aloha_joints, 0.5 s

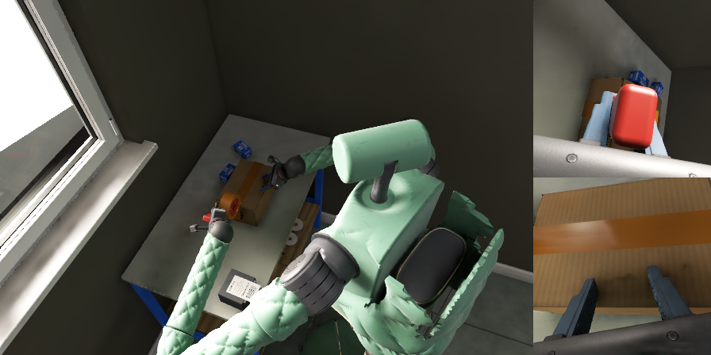R joints 32 55 -63 123 22 -50 43, 665 -165 140, 63 37 -69, 50 -87 0, 55. L joints 31 55 -56 135 17 -59 111, 639 143 259, 73 -36 -58, 24 -66 71, 22. Torso joints 908. Base. Camera -194 613 1597, 46 -43 -77, -74 -67 -7
[0.550, 0.955, -0.976, 2.354, 0.304, -1.022, 1.929, 0.20, 0.558, 0.953, -1.091, 2.153, 0.392, -0.866, 0.750, 0.50, 0.908, 0.000, 0.000, 0.000]

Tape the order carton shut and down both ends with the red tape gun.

[0.677, 0.846, -1.021, 2.349, 0.383, -1.275, 1.839, 0.00, 0.559, 0.952, -1.095, 2.148, 0.401, -0.866, 0.747, 0.50, 0.907, 0.000, 0.000, 0.001]
